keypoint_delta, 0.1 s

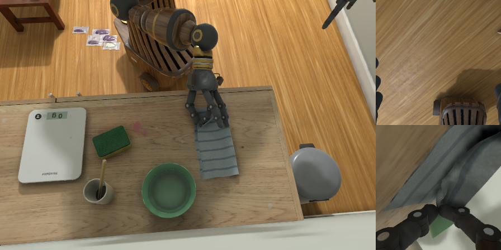R 48 687 297, -4 53 -84, 76 -53 -37, 0, tips 0 -9 145, 23 78 145, 0 7 147, -23 89 140. L 581 722 760, 0 100 0, -65 0 -76, 126, tips 0 76 145, 23 -74 147, 0 -74 147, -23 -74 147. Camera 713, 2 93 38, 100 -2 0

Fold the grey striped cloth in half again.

R498501499499499500499499500t500509496i500500500m500488495r500501499 L500500497500501500501500500
